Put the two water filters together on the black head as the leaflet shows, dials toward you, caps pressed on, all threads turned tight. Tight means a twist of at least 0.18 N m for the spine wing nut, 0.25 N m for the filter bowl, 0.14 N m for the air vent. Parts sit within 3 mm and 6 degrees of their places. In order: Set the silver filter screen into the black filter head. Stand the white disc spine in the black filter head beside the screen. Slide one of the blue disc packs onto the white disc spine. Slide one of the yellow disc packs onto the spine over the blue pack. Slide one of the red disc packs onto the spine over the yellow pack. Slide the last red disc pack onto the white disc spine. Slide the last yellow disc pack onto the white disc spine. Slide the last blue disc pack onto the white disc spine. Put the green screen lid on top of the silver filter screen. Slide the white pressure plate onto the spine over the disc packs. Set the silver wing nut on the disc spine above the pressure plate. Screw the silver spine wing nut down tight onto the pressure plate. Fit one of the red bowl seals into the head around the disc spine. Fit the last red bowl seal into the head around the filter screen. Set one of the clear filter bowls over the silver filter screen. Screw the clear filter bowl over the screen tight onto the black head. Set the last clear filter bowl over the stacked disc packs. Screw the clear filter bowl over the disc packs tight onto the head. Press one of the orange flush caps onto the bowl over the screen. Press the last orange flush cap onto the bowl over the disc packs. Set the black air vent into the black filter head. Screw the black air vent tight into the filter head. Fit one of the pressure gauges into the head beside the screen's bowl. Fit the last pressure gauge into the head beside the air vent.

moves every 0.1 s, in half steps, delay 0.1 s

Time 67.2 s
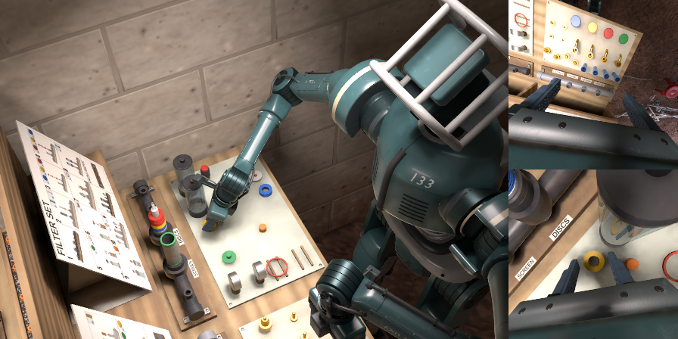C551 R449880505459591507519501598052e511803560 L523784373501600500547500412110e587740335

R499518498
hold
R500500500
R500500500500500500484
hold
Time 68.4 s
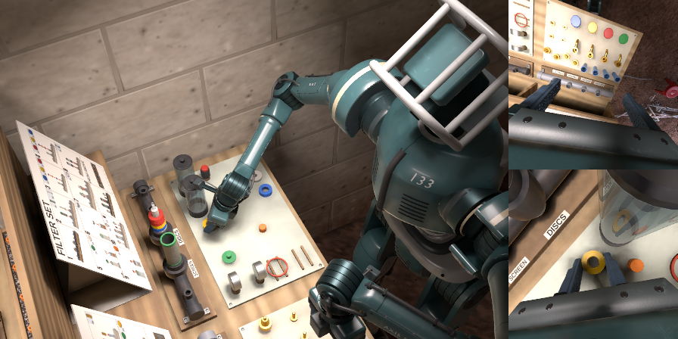C551 R449882505459591507519501598039e511805559 L523784373501600500547500412110e587740335

R500402500
R497394499
R493394497502498499500
R481396493502492499500
R466404484500486500500
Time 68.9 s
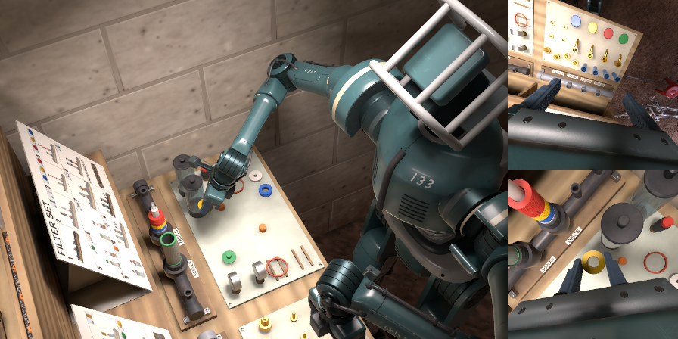C551 R448857505459591507519501598039e508793565 L523784373501600500547500412110e587740335

R446418476500478500500
R428428471500472500500
R417438466500468500500
R415444463500466500500
R415446463500466500500
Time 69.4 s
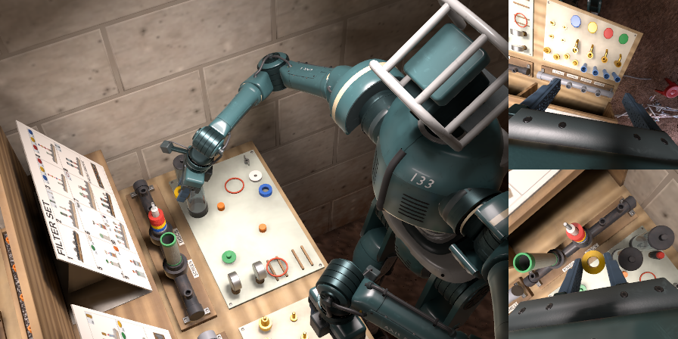C551 R434836498458591498498501600039e500790561 L523784373501600500547500412110e587740335

R420454466500468500500
R446486476498478501500
R473516489498488501500
R493524497
hold
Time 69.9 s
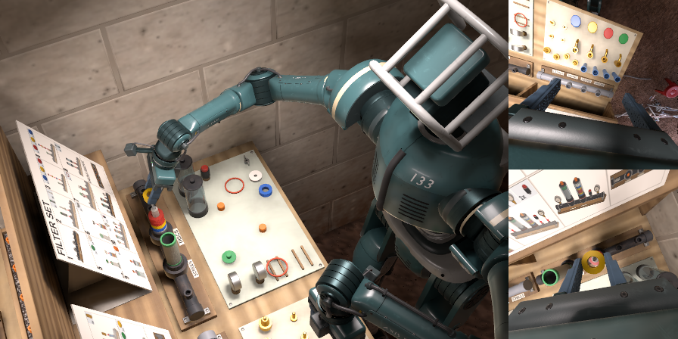C551 R417829491460591488475502597039e492792550 L523784372501600500547500412110e587740335

hold
hold
R499520503
R498542501
R500552500
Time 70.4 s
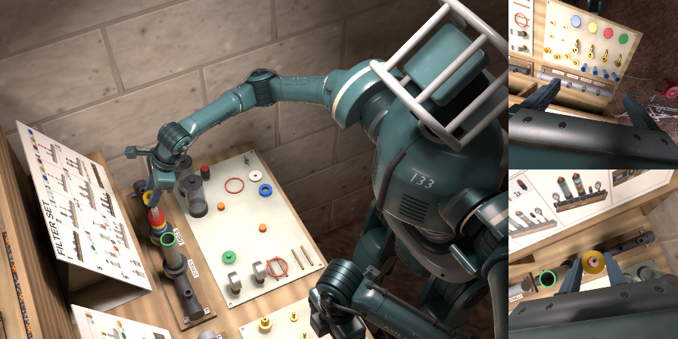C551 R417831491460591488475502597039e493793550 L523784373500600500547500412110e587740335

R500546500
R500542500
R500540500
R501540502
R500540500
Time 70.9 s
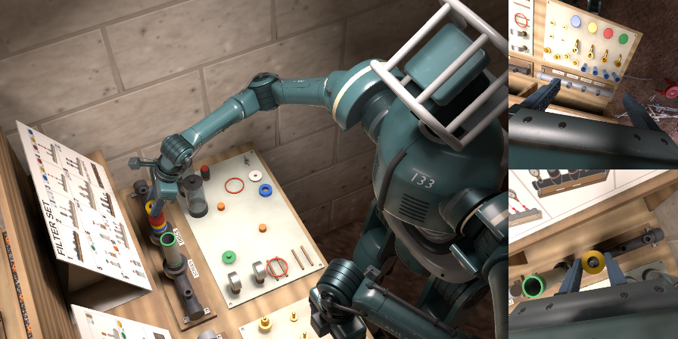C551 R417842491459590488475502597039e494796549 L524784372500600500547500412110e587740335

R498518501
hold
hold
hold
R501502502500500500513
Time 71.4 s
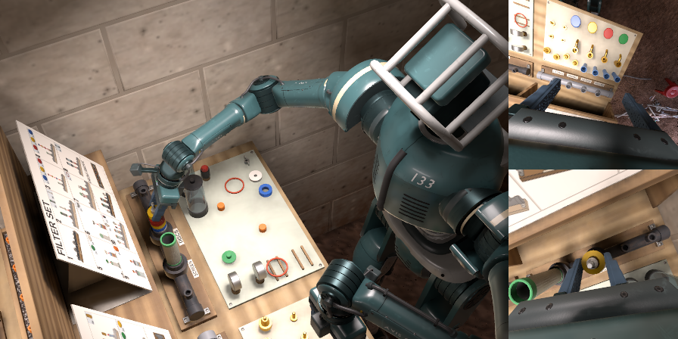C551 R417847491459591488475502597039e495798549 L523784372500600500547500412110e587740335

hold
hold
hold
hold
hold
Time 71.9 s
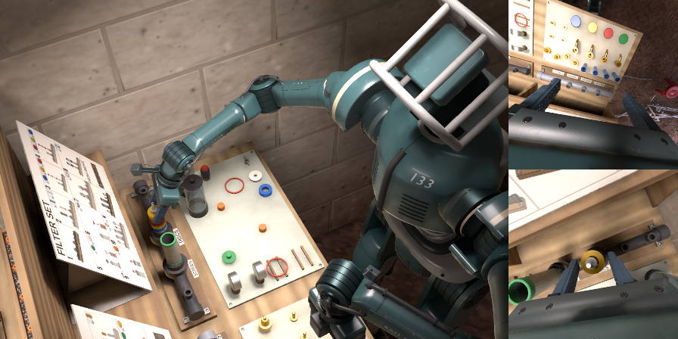C551 R417847491459591488475502597052e495798549 L523784373501600500547500412110e587740335

R500472500
R504446502500504500500
R515434512502514499500
R533446521502522496500
R543474529501530494500
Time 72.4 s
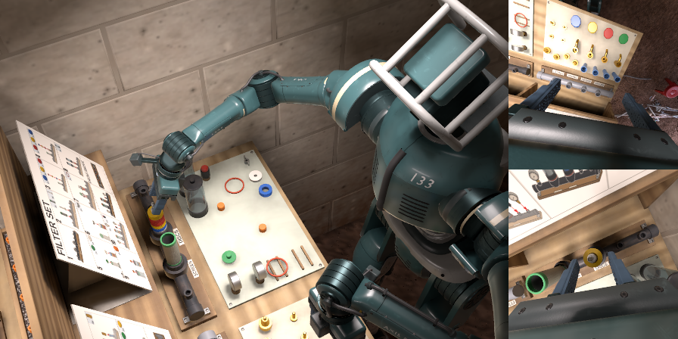C551 R419837492459591491481501598052e494795551 L523784373501600500547500412110e587740335

R551508533499536496500
R554528534499538496500
R554530534501538494500
R553530532500536493500
R554530534498536494500
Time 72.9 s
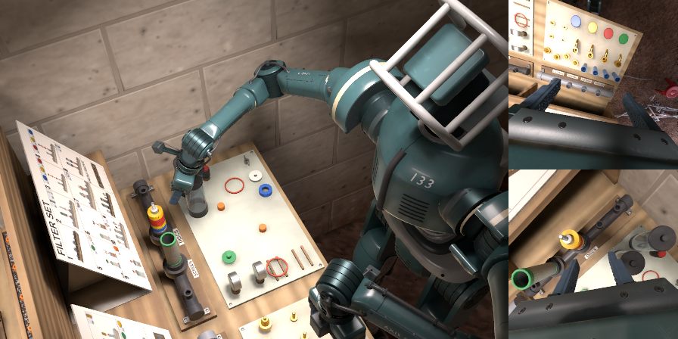C551 R433840501463593504513501599052e499793558 L523784373501600500547500412110e587740335

R554530534499538496500
R553528532499538496500
R554530531498538494500
R554530531497536495500
R555528533498536497500
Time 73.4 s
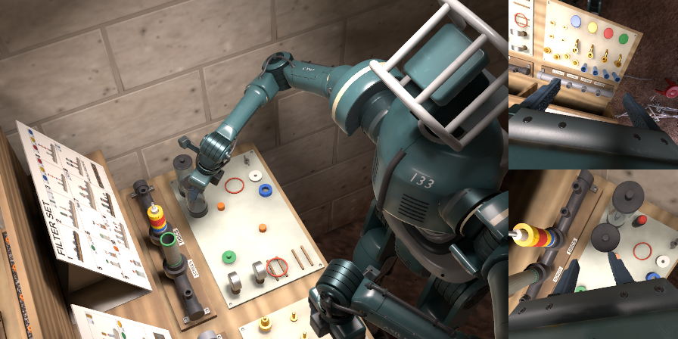C551 R447847510471594514546501589052e505792564 L523784373501600500547500412110e587740335

R555528533498536497500
R554530531497538495500
R554530531497538495500
R554530531497538495500
R554528531497538495500e512470521
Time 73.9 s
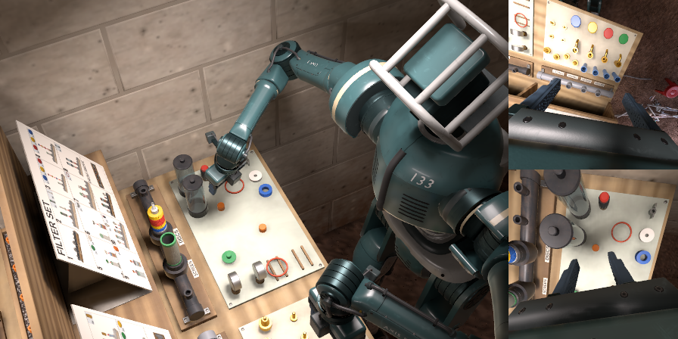C551 R461855518480596520573501569052e510788570 L523784373501600500547500412110e587740335

R554530531495536496500e510466519
R554530531496536498500e509464518
R555528529496536498500e510468515
R555528529496538498500e507464514
R555528529496538498500
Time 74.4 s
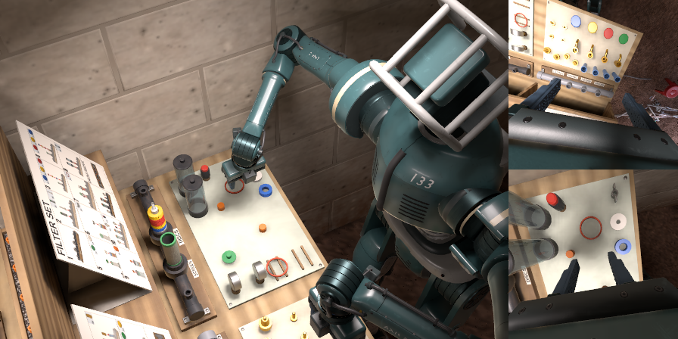C551 R475863526490597522591501541052e513780575 L523784373500600500547500412110e587741335

R555530529496538498500
R553530530493536497500
R552534528494534499500
R537538519497524499500
R520542508499514498500
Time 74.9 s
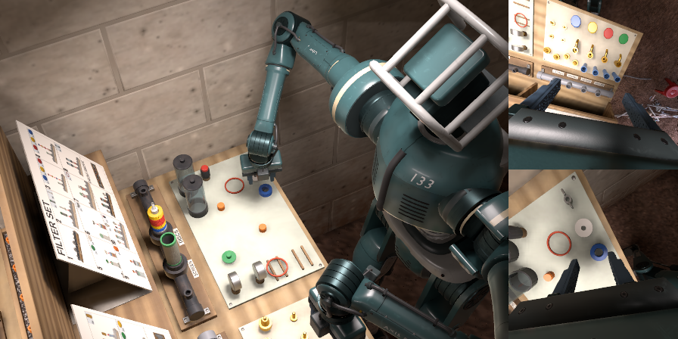C551 R489871534498598520600500510052e512769576 L523784373501600500547500412110e587740335

R508530504499506498500
hold
hold
hold
R497518499
R497536499
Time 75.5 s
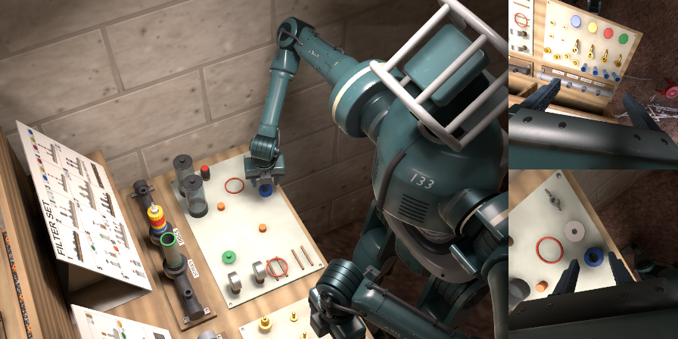C551 R491876534499598520600500506052e515774577 L523784372501600500547500412110e587741335

R500542500
R502534499
R500520500
hold
hold
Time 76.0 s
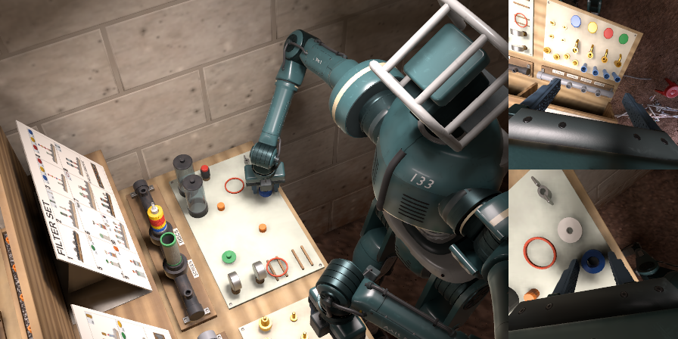C551 R490884534499598520600499506052e520785576 L523784373501600500547500412110e587741335

R502500499500500500484
hold
R500500500
hold
hold
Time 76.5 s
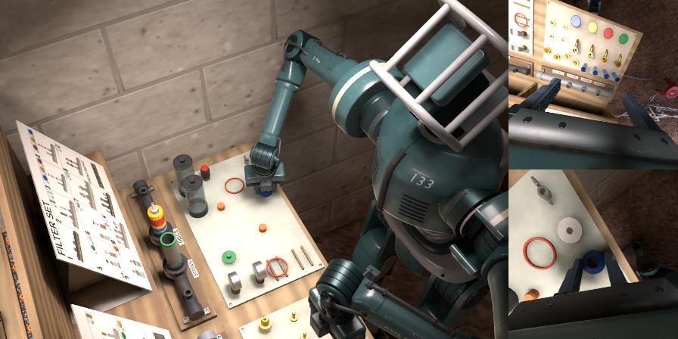C551 R490884534499598520600499506039e520785576 L523784373501600500547500412110e587741335

hold
R500470500
R496438498500498500500
R485412491500492500500
R471406481500486500500
R449414469500476500500
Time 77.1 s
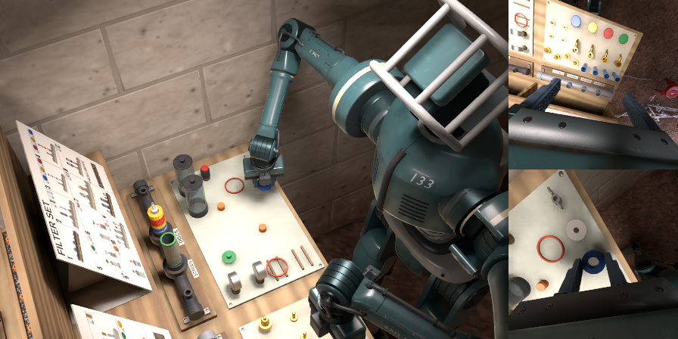C551 R489873534498598520600500508039e514773577 L523784373500600500547500412110e587741335

R430432460500466500500
R420446455500462500500
R418454456500462500500
R420456455500462500500
R419456453501460502500
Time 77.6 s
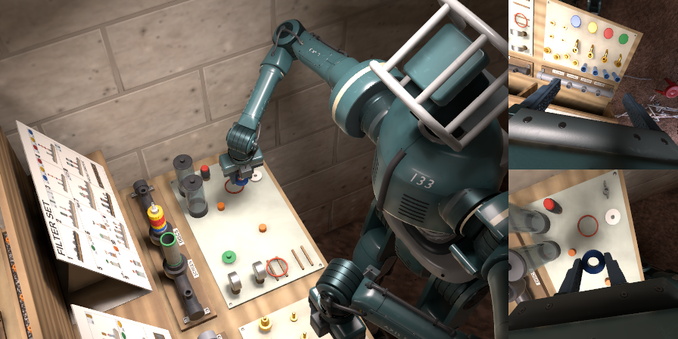C551 R472856524493598518593500536039e513778575 L523784373501600500547500412110e587741335

R419456453501460502500
R419458453501460502500
R418456451500460500500
R419456453500462500500
R419454453498462501500
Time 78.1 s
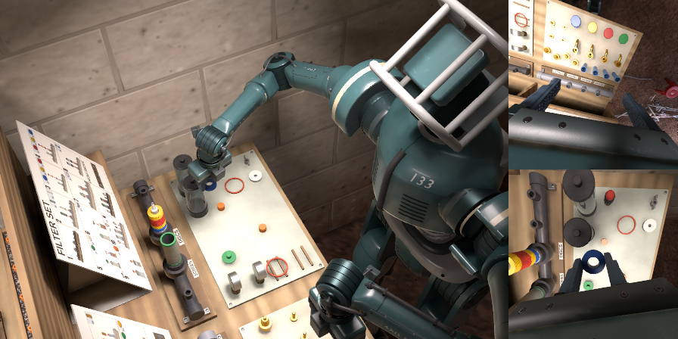C551 R451844511487598515574500567039e504793563 L523784373500600500547500412110e587740335

R420456452498460501500
R420456452499460503500
R420456452501462502500
R420456452500462500500
R424462454500462500500
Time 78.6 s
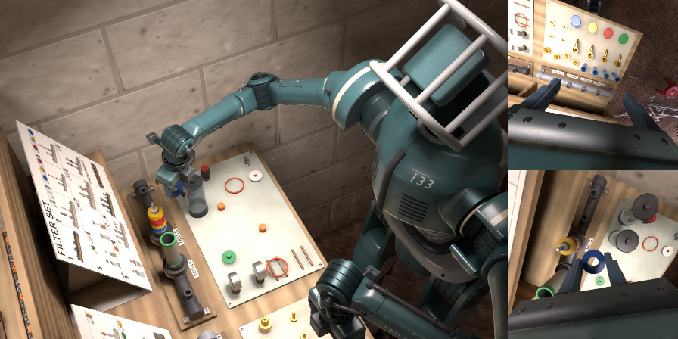C551 R430833498483598509547500588039e491794547 L523784373500600500547500412110e587740335

R445488467498472501500
R468516480499484503500
R486522493
R496510498500498500500
hold
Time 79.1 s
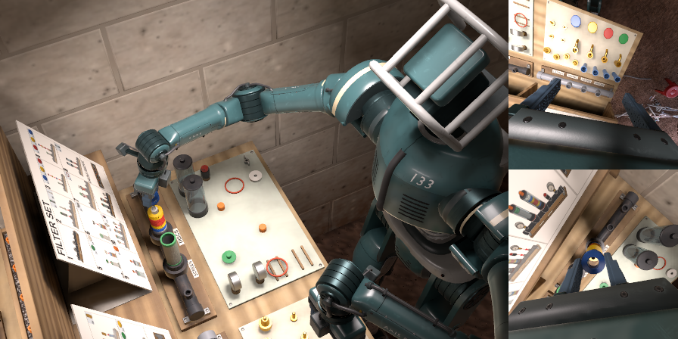C551 R418831491481598505527501596039e485793536 L523784373501600500547500412110e587741335

hold
R501520502
R499540503
R498548501
R499540498
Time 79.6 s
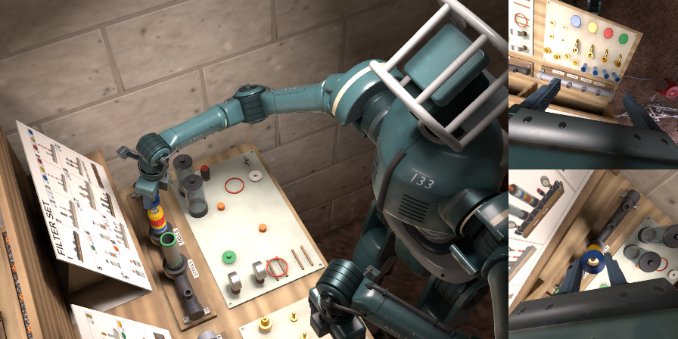C551 R418835491481598505527501596039e485794536 L523784373500600500547500412110e587741335

R502534499
R502524499
R500520500
R500520500
R500512500
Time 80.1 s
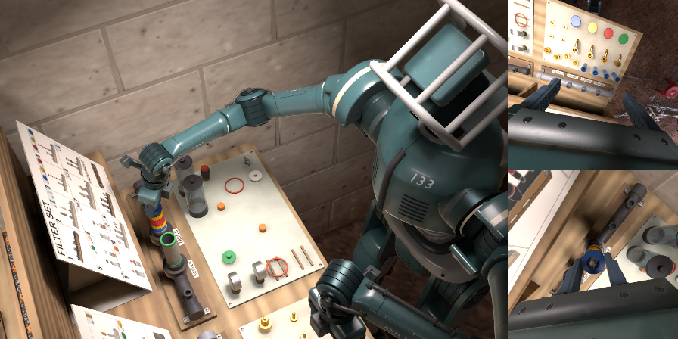C551 R418843491481598504527501596039e487796536 L523784373500600500547500412110e587741335

hold
hold
hold
R500502500500500500513
hold
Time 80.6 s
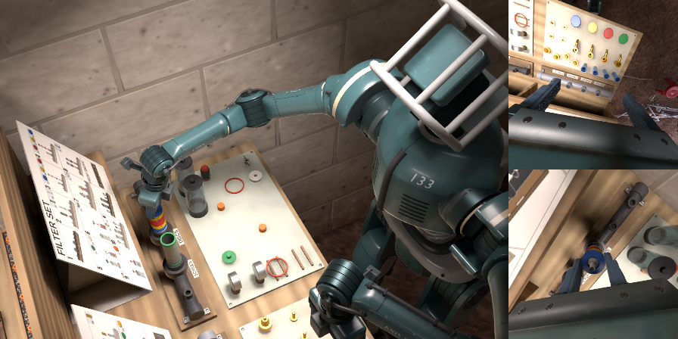C551 R418844491481598505527501596040e487797536 L523784373500600500547500412110e587741335

hold
hold
hold
hold
R500474500
R504454499499498498500
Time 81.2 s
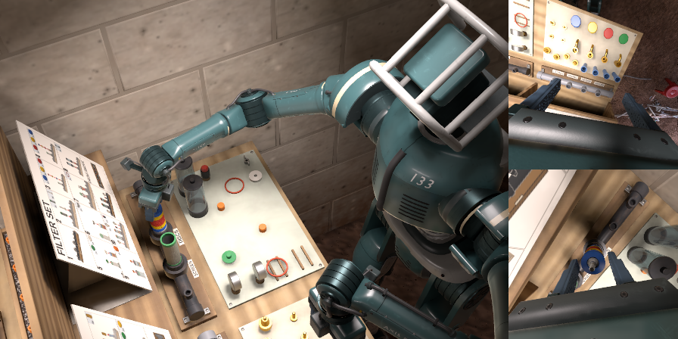C551 R418844491481598505527501596052e487797536 L523784373501600500547500412110e587741335

R529460490499490496500
R559488480499480491478
R579518474498474489500
R588538473498472489500
R592550473499472488500
